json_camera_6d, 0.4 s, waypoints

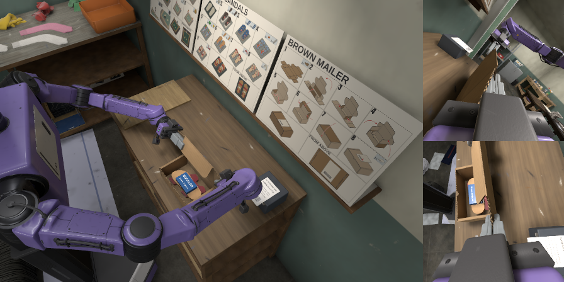R 30 152 1046, -36 11 93, 80 -47 37, 6. L -115 17 1138, 59 62 -51, -69 8 -71, 2. Base. Camera 1884, -1 -62 -78
{"right": {"position": [0.030, 0.152, 1.046], "rotation": [-0.476, -0.876, -0.079, 0.801, -0.469, 0.372], "gripper": 0.006}, "left": {"position": [-0.115, 0.017, 1.138], "rotation": [0.407, -0.777, -0.480, -0.695, 0.078, -0.715], "gripper": 0.002}, "base": [0.000, 0.000, 0.000]}

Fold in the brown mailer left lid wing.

{"right": {"position": [0.030, 0.151, 1.046], "rotation": [-0.474, -0.877, -0.077, 0.801, -0.466, 0.376], "gripper": 0.000}, "left": {"position": [-0.128, 0.014, 1.119], "rotation": [0.716, -0.698, -0.013, -0.363, -0.356, -0.861], "gripper": 0.000}, "base": [0.000, 0.000, 0.000]}
